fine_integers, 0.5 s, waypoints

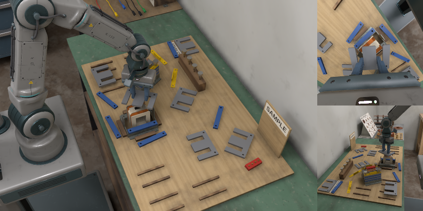R 430 15 146, -1 -2 -100, -80 60 0, 38. Base. Camera 143 -849 1138, 25 61 -76, 92 -39 -1
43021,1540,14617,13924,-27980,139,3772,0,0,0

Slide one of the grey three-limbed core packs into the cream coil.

41394,8270,11446,21803,-22731,-34,30,1,2,9
